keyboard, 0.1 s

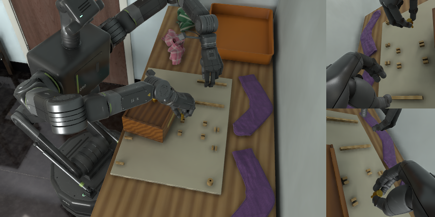R 68 935 800, 1 100 -1, 92 -1 40, 6, tips 15 38 124, 24 59 125, 6 60 125, -10 43 56, -22 42 51. L 172 913 963, 0 100 0, -22 0 98, 32, tips 15 -23 124, 24 -70 125, 7 -70 125, -10 -40 66, -21 -39 60. Camera 1074, 0 75 66, 100 0 0

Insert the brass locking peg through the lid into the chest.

R> a9 r2 w21 q2 x6
